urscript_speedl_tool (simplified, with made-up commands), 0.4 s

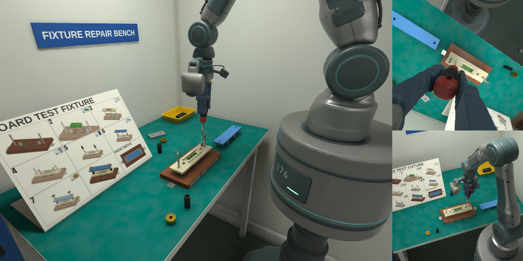R 22 271 738, 0 100 -1, -32 -1 -95, 30. Base. Camera 483, 0 43 90, 100 0 0

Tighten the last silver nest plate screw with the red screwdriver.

speedl(in_tool([0.004, -0.008, -0.003, 0.02, 0.00, -2.04]), a=5)
rq_move(195)
set_base([0.000, 0.000, 0.000])
